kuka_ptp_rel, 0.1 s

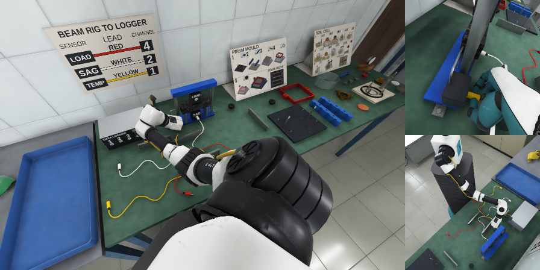R joints 30 13 55 -24 -90 128, 497 -462 28, 30 -11 -95, -60 -80 -10, 0, tips 14 38 105, 18 59 108, 7 45 62, -10 43 56, -22 42 51. Torso joints 426. Base. Head -55 51. Camera 34 -66 703, 36 -51 -78, -82 -57 0

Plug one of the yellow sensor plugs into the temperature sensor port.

; hold
